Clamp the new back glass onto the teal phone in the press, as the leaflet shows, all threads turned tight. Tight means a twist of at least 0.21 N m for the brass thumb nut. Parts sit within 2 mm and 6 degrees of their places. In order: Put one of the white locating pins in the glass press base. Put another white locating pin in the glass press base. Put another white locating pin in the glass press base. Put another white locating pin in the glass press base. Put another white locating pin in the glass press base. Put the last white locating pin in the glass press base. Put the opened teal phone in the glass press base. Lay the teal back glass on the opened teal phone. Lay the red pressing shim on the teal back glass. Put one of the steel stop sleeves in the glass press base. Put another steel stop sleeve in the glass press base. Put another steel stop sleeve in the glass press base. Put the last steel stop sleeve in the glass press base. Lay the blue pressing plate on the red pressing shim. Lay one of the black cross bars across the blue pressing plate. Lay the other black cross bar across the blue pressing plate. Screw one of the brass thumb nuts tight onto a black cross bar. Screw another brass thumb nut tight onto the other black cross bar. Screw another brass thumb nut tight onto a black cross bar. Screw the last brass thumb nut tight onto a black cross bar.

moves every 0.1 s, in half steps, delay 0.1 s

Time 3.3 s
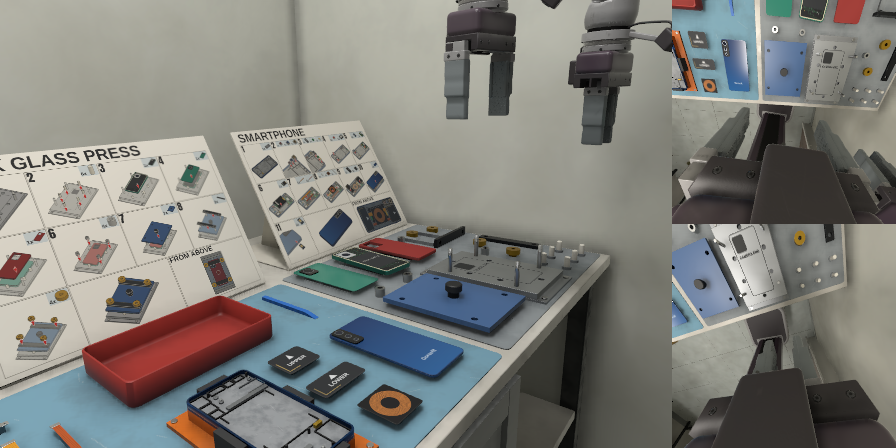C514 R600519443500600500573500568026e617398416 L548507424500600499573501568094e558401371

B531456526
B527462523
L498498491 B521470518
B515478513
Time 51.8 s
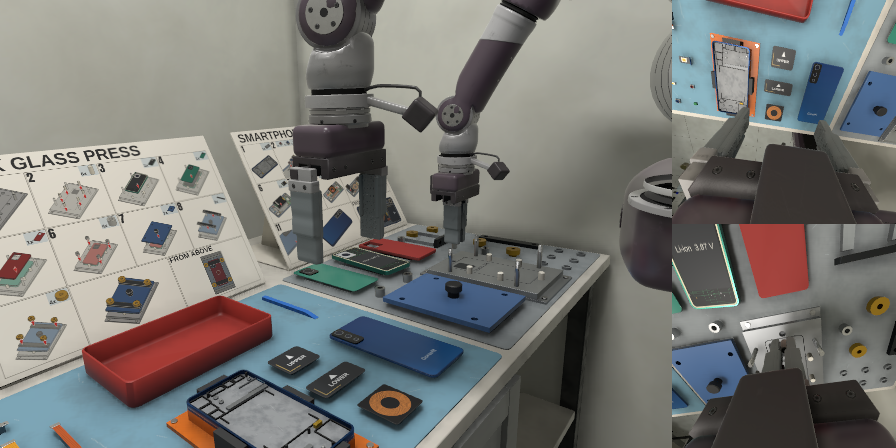C514 R553567467501600500566500575009e589453447 L500538376500600500566500575094e541426361

R499510498
R502504499
hold
hold
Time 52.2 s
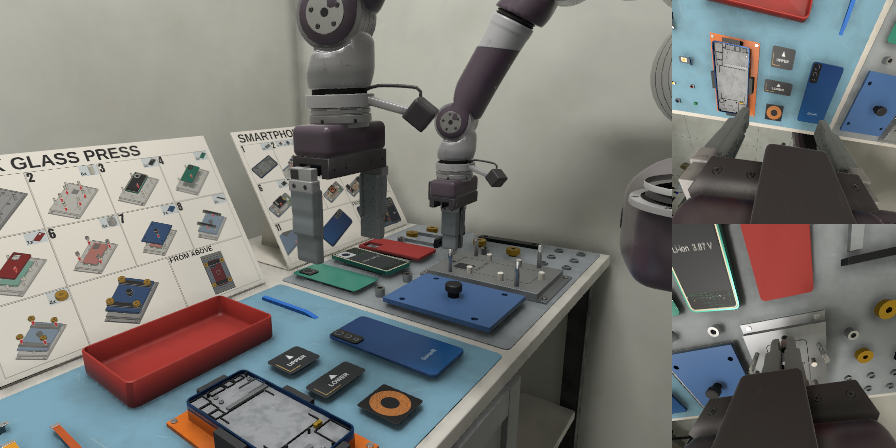C514 R552569467500600500566500575009e588455447 L500538376500600500566500575094e541426361

hold
hold
R502500499
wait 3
R504508499
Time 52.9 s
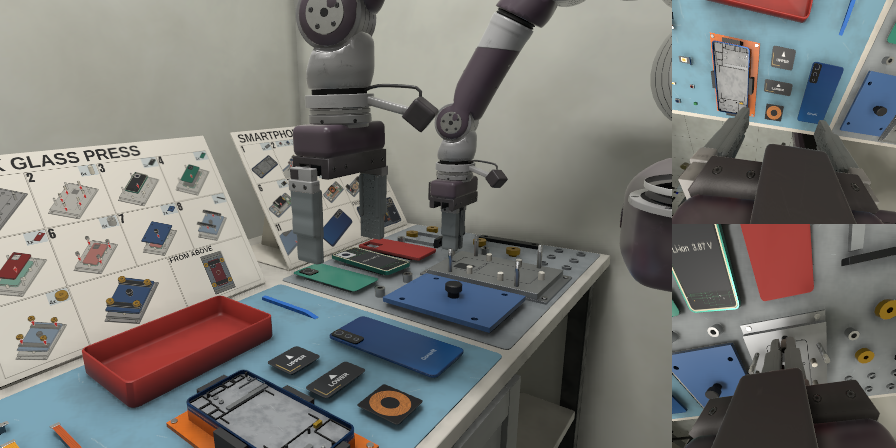C514 R552569467500600500566500575009e588455447 L500538376500600500566500575094e541426361

R504516499
R504514499
R504508499
R503506500
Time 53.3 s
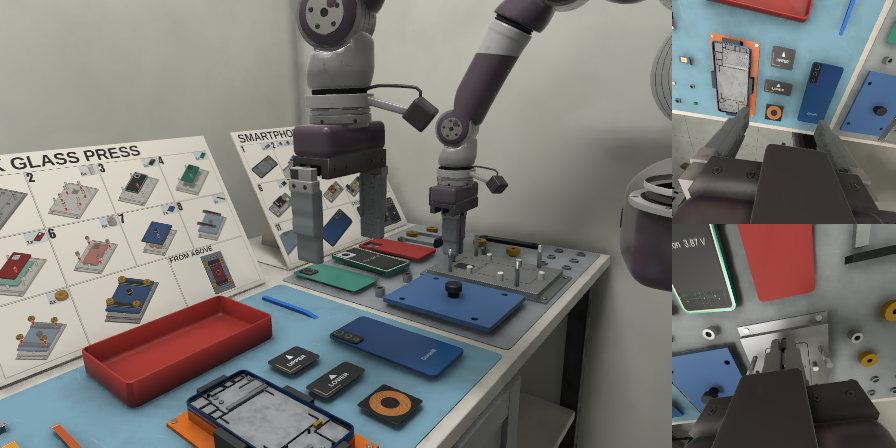C514 R552572467500600500566500575009e587457448 L500538376500600500566500575094e541426361

R503506500
R503508500
R502510499
R502510499
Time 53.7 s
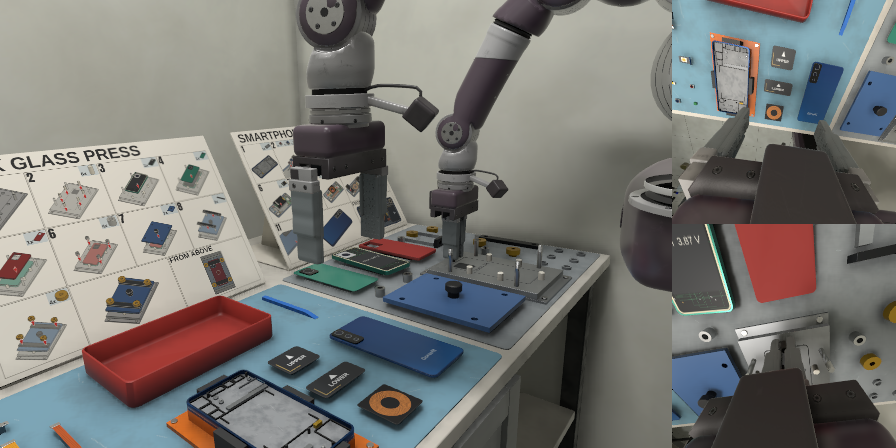C514 R552574467500600500566500575009e587458448 L500538376500600500566500575094e541426361

hold
R503502500
hold
hold
R503502500500500500540
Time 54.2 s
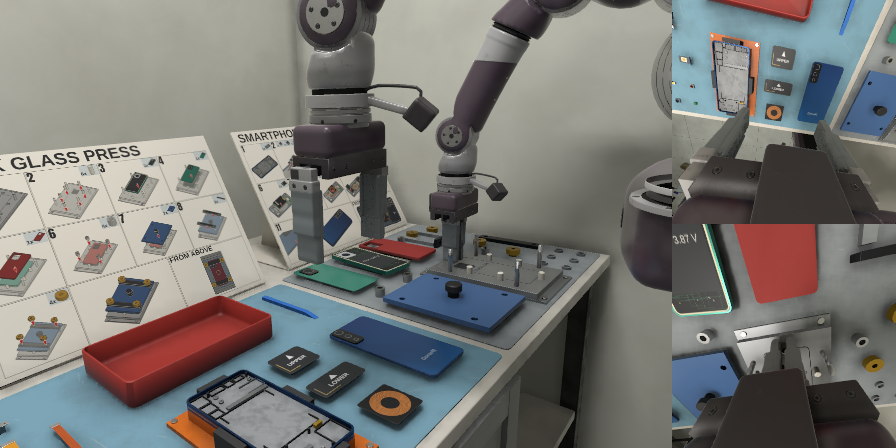C514 R552575467500600500566500575009e586459448 L500538376500600500566500575094e541426361

R503502500500500500540
R502500499500500500540
R502498499500500500531
hold
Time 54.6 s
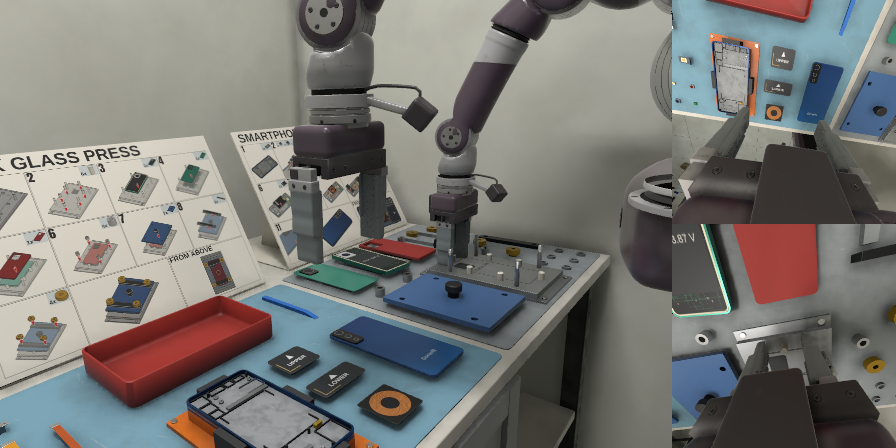C514 R552575467500600500566500575064e586459448 L500538377500600500566500575094e541426361

hold
R500486500
R493468501
R468460505501502502500
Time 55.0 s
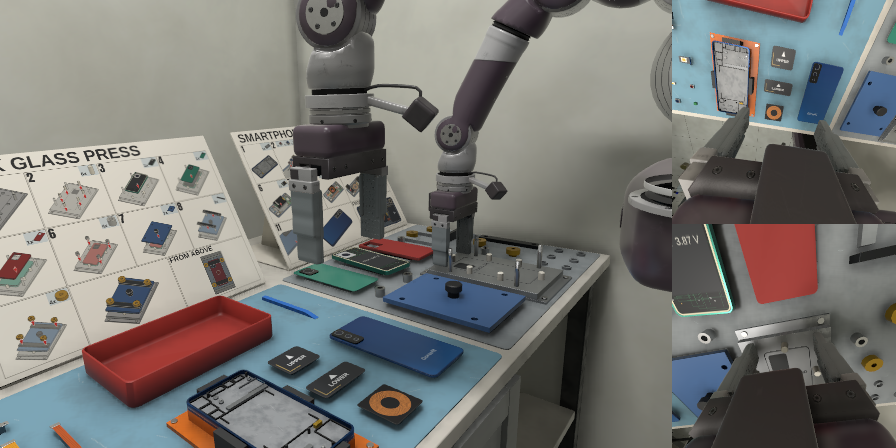C514 R552574467500600500566500575080e586459448 L500538377500600500566500575094e541426361

R430466513503506503500
R403478517503508503500
R394488519503508503500
R399498518503508503500
